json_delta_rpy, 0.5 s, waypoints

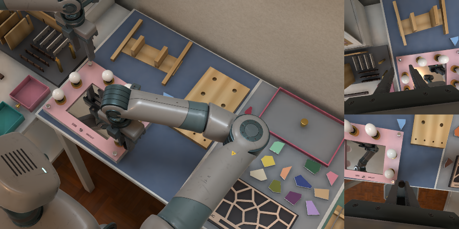R 400 16 896, 0 0 -100, -10 -100 0, 21. L 602 314 909, 0 0 -100, -10 -100 0, 52. Base. Camera -43 -431 2226, 40 25 -88, 51 -86 -2

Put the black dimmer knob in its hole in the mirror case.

{"right": {"position": {"x": -4.5, "y": 166.5, "z": -4.5}, "rotation": {"roll": 0.3, "pitch": -0.2, "yaw": 0.0}, "grip": 0.09}, "left": {"position": {"x": -0.3, "y": 0.5, "z": 0.1}, "rotation": {"roll": -0.1, "pitch": 0.0, "yaw": 0.0}}, "base": {"forward": -0.1, "left": -0.1, "turn_left": 0.0}}
